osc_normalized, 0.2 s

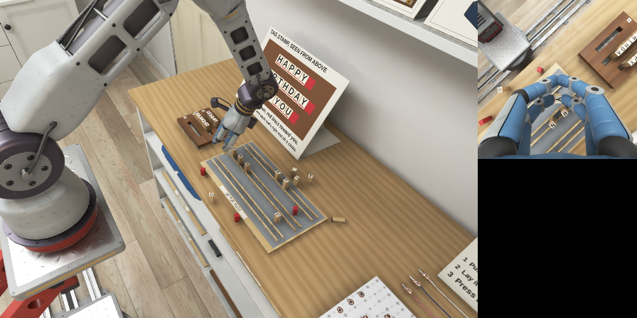R 673 131 109, -33 28 -90, 67 74 -2, 0, tips 18 -4 146, 18 7 146, -18 12 146, -18 -12 146. Base. Camera 294 -554 834, 38 59 -72, 85 -53 1

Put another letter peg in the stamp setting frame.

[0.078, 0.374, -0.020, -0.002, -0.001, -0.480, 1.00, 0.000, 0.000, 0.000, 0.000, 0.000, 0.000, 0.000, 0.000, 0.000, 0.000, 0.000, 0.000, 0.000, 0.000, 0.000]
